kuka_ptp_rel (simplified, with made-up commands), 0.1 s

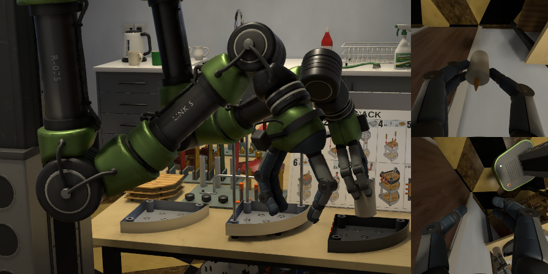R joints -13 -5 137 -25 -98 -151, 427 -191 319, 0 0 -100, -89 45 0, 45, tips 0 -31 145, 12 31 147, -12 31 147. L joints -23 3 115 -42 -108 -83, 510 118 262, 31 -10 -94, 11 99 -7, 31, tips 0 23 145, 12 -25 147, -12 -25 146. Torso joints 780. Base. Camera 561 -1105 639, -27 94 -22, 96 28 -2

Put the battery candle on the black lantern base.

R: PTP_REL {A1 -0.07, A2 0.02, A3 -0.01, A4 -0.06, A5 -0.03, A6 0.03}
R: GRIP(45.1)
L: PTP_REL {A1 0.05, A2 -0.02, A3 0.02, A4 0.03, A5 0.03, A6 -0.02}
L: GRIP(16.6)
SET_base({forward -13.2, left 0.9, turn_left 0.00})
